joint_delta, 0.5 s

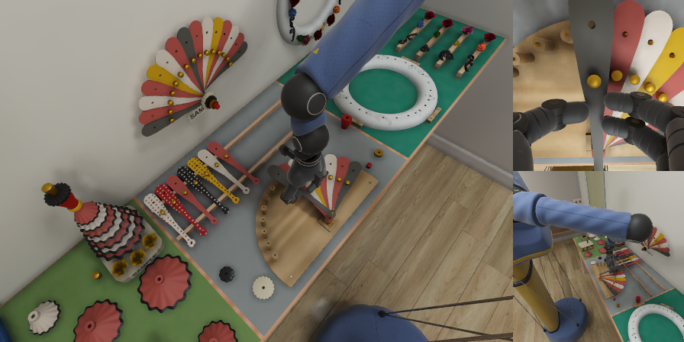R joints 79 34 -119 111 -59 -22 -102, 579 -155 836, 1 -1 -100, -7 -100 1, 14, tips 0 -21 160, 15 15 160, -15 14 160. Torso joints 915. Base. Camera 377 166 1590, 40 -32 -86, -72 -69 -8

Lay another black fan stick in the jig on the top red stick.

R480497497475516498487486t500503498i500497499m500498499 B500500500
